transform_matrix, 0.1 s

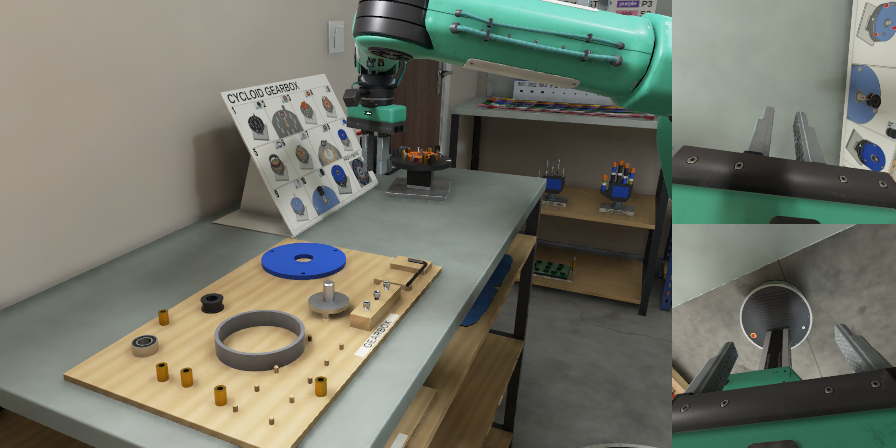R 347 -138 377, 0 1 -100, 0 -100 -1, 110. L 622 195 122, 0 0 -100, 100 -8 0, 23. Base. Camera -23 1126 403, 59 -74 -33, -78 -62 0
right matrix: 1.000 -0.001 -0.003 0.347 -0.001 -1.000 0.012 -0.138 -0.003 -0.012 -1.000 0.377; gripper: 0.110
left matrix: 0.081 0.997 0.001 0.622 0.997 -0.081 0.003 0.195 0.003 0.001 -1.000 0.122; gripper: 0.023
base: 0.000 0.000 0.000

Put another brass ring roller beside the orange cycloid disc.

right matrix: 1.000 -0.001 -0.002 0.347 -0.001 -1.000 0.012 -0.138 -0.002 -0.012 -1.000 0.377
left matrix: 0.059 0.998 0.000 0.619 0.998 -0.059 0.003 0.248 0.003 0.000 -1.000 0.117
